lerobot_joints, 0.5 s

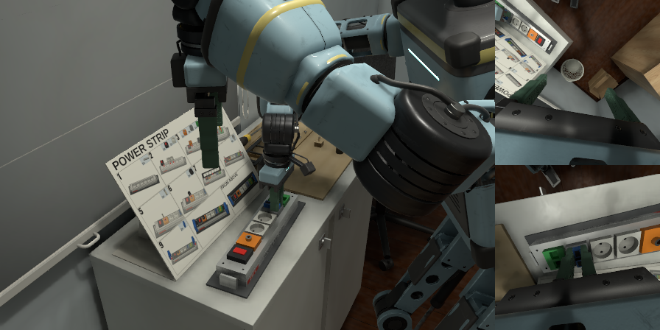R joints 95 32 -107 110 -109 72 -72, 395 -123 70, 1 0 -100, 43 90 0, 14. L joints 123 40 -75 84 -80 115 -133, 507 263 460, 0 0 -100, 0 100 0, 110. Torso joints 473. Base. Camera 457 838 753, 1 -86 -51, -100 1 -2
{"right_j1.pos": 95.5, "right_j2.pos": 32.3, "right_j3.pos": -107.1, "right_j4.pos": 110.0, "right_j5.pos": -109.2, "right_j6.pos": 71.9, "right_j7.pos": -72.0, "right_grip.pos": 12, "left_j1.pos": 122.7, "left_j2.pos": 40.4, "left_j3.pos": -75.3, "left_j4.pos": 83.8, "left_j5.pos": -80.2, "left_j6.pos": 115.0, "left_j7.pos": -132.9, "left_grip.pos": 100, "t1.pos": 472.8, "forward.pos": 0.0, "left.pos": 0.0, "turn_left.pos": 0.0}

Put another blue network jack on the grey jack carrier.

{"right_j1.pos": 95.4, "right_j2.pos": 32.6, "right_j3.pos": -107.0, "right_j4.pos": 110.2, "right_j5.pos": -109.2, "right_j6.pos": 71.6, "right_j7.pos": -72.1, "right_grip.pos": 26, "left_j1.pos": 122.9, "left_j2.pos": 40.4, "left_j3.pos": -75.2, "left_j4.pos": 83.7, "left_j5.pos": -80.2, "left_j6.pos": 115.2, "left_j7.pos": -132.9, "left_grip.pos": 100, "t1.pos": 471.8, "forward.pos": 0.0, "left.pos": 0.0, "turn_left.pos": 0.0}
